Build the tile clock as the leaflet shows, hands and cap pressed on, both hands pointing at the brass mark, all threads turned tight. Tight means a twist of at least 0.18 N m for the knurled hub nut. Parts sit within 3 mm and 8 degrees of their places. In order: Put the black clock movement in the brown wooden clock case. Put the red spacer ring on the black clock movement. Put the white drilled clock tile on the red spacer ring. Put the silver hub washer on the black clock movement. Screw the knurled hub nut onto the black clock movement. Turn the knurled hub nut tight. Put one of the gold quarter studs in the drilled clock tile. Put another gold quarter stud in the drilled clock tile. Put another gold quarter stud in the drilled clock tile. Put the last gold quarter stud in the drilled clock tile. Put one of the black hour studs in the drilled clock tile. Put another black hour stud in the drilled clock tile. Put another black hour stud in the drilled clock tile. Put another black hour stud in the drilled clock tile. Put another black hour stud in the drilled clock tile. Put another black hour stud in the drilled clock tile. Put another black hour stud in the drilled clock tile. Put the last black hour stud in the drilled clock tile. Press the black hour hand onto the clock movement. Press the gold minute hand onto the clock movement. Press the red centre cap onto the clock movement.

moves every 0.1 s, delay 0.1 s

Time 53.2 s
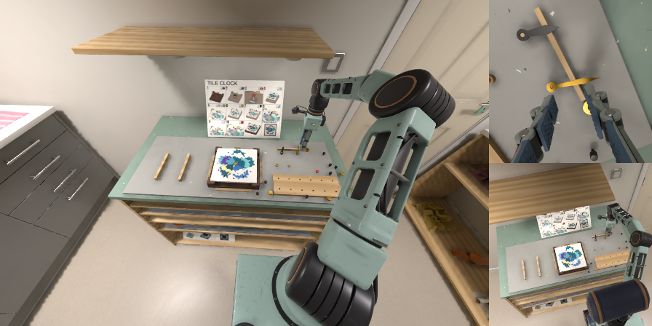C549 R571642403499600499525501597038e575543322

R511502504501498499500
hold
hold
hold
hold
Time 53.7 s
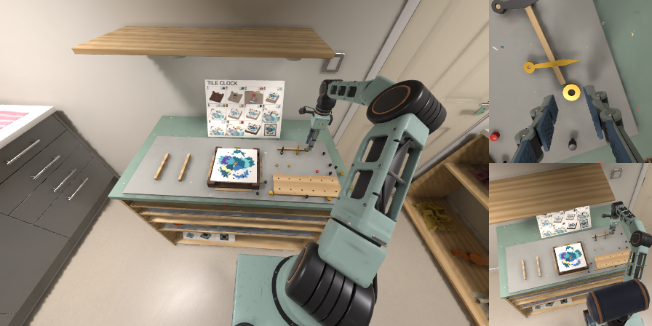C549 R580644407500600499519501598038e577547323

hold
R499500500
hold
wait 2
R500507501
R500513501
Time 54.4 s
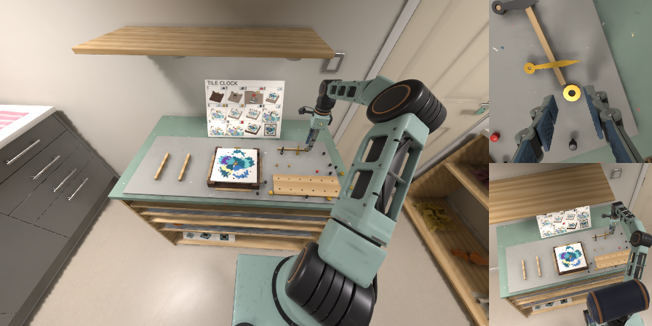C549 R580643407500600500519500598038e577547323

R500516501
R500514500e504507501
R500508500
hold
hold
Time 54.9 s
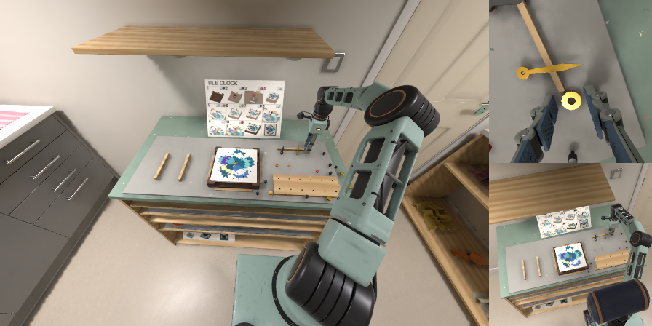C549 R580650407500600499519501598038e578550325

R500500500501500500476
hold
hold
hold
hold
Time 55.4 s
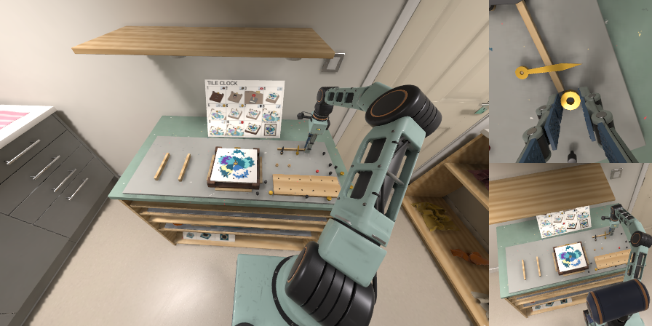C549 R580650407500600500519500598025e578550324

hold
hold
hold
R498492500
R494484498500498500500
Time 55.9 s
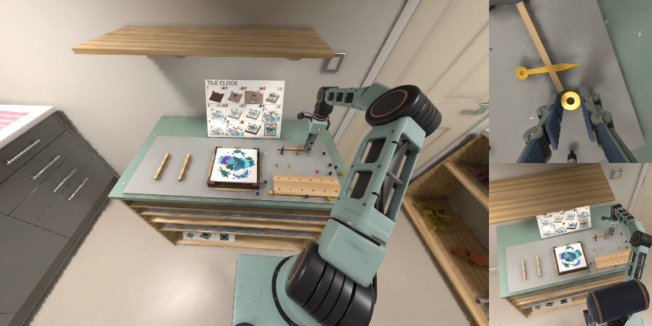C549 R580650407500600500519500598024e578550324

R479480493500490500500
R462481487499482500500
R448485483499475500500
R440489480499471500500
R437491478499470501500e488482492
